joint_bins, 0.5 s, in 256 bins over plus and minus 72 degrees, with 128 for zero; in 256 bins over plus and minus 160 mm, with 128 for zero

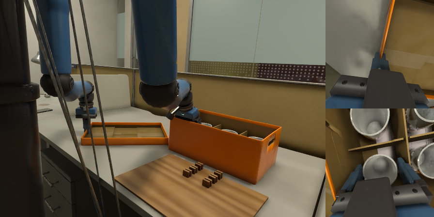R joints -27 12 80 -10 -72 29, 549 -23 91, 38 0 -93, -1 -100 0, 90. L joints 46 -7 94 0 -87 4, 294 439 27, 0 0 -100, 77 -64 0, 3. Torso joints 756. Base. Camera -203 -524 387, 73 65 -21, 68 -74 5

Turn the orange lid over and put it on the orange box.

128 128 146 129 110 124 245 128 125 152 128 110 128 1 128 128 128 128
